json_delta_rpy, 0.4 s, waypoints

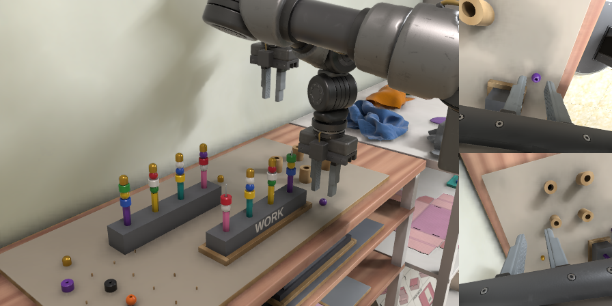R 600 -39 187, 0 1 -100, -100 1 0, 29. L 375 80 54, 0 0 -100, -100 1 0, 29. Base. Camera -70 906 521, 60 -70 -39, -76 -65 0

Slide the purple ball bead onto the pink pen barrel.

{"right": {"position": {"x": -0.2, "y": -0.2, "z": 0.2}}, "left": {"position": {"x": -1.4, "y": 0.1, "z": -27.8}, "rotation": {"roll": 0.0, "pitch": 0.0, "yaw": -0.1}}}
